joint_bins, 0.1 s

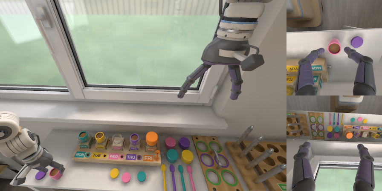R joints 147 8 -118 83 -84 56 63, 375 -164 446, 0 0 -100, 0 100 0, 126, tips 0 -74 146, 0 74 147. L joints 92 66 -121 112 -61 -11 43, 292 420 59, 0 0 -100, 0 100 0, 54, tips 0 36 146, 0 -35 147. Torso joints 523. Base. Camera 106 6 645, 79 4 -61, 5 -100 0

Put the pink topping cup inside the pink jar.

128 128 128 128 128 128 128 255 128 128 128 128 128 128 126 127 128 127 130 127 127 90 128 127 128 128 130 128 128 128 128 128
